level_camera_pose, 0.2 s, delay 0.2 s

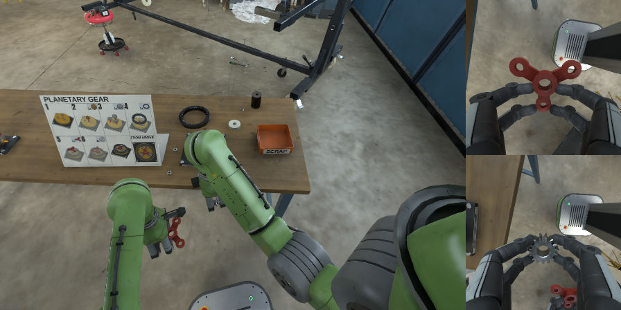R -59 614 295, 0 100 0, 30 0 -95, 24, tips 19 -20 145, 18 20 146, -18 23 146, -18 -23 146. L -208 647 183, 0 100 0, 33 0 -94, 27, tips 18 23 130, 18 -20 130, -18 -17 130, -18 18 130. Base. Head -13 53. Camera 756, 0 80 61, 100 0 0
R485654324500600500530500405024t500500500i500500500m500500500r500500500 L448662296500600500533500406027t500500500i500500500m500500500r500500500 B500500500 E500500

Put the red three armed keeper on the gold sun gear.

R486653323500600500530500405010t499522490i501469486m501464481r501538480 L448661295500600500533500406012t500494497i500512493m500506498r500492497 B536494510
